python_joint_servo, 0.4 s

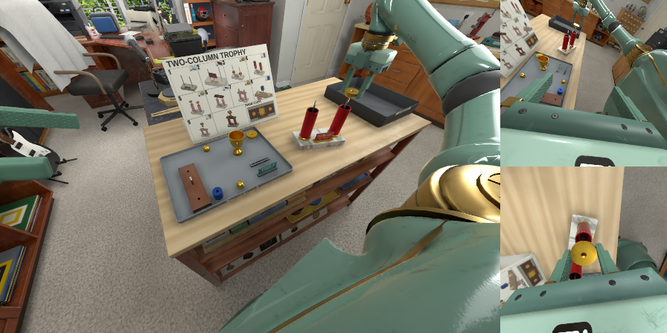R joints 94 82 -58 71 140 -147 -43, 423 -632 205, 1 1 -100, -100 1 -1, 45. L joints 71 32 -26 112 -94 96 -45, 429 58 328, -17 -92 -37, -98 12 15, 110. Torso joints 245. Camera 170 -45 456, 54 -38 -76, -58 -82 0
right.servo_j([1.640, 1.425, -1.012, 1.241, 2.449, -2.558, -0.752])
right.gripper.move(0.045)
left.servo_j([1.247, 0.562, -0.461, 1.961, -1.639, 1.679, -0.788])
left.gripper.move(0.110)
torso.move(0.245)

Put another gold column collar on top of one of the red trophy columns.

right.servo_j([1.583, 1.437, -1.003, 1.247, 2.381, -2.459, -0.833])
right.gripper.move(0.035)
